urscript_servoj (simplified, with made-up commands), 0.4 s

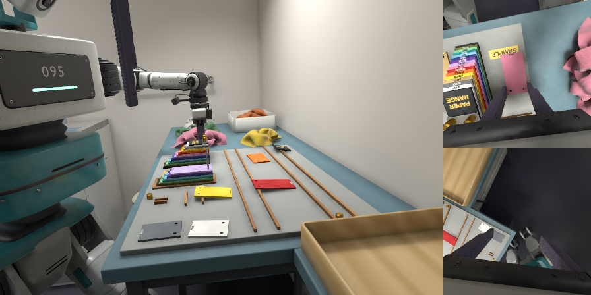R joints 135 42 -102 107 -53 99 -72, 370 -180 278, 0 0 -100, -71 -71 0, 128. L joints 93 114 -97 127 -94 87 -146, 237 487 24, 0 0 -100, -37 93 0, 55. Torso joints 284. Base. Camera 634 -414 294, -33 91 -26, 95 32 -7
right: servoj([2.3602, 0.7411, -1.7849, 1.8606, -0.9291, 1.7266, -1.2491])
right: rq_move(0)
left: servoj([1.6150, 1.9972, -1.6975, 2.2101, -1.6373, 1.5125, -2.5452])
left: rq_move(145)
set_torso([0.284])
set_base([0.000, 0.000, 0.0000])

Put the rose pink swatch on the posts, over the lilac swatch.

right: servoj([2.3575, 0.7433, -1.7867, 1.8664, -0.9323, 1.7219, -1.2474])
left: servoj([1.6734, 2.0029, -1.6463, 2.2141, -1.5927, 1.6088, -2.5492])
left: rq_move(162)
set_torso([0.287])
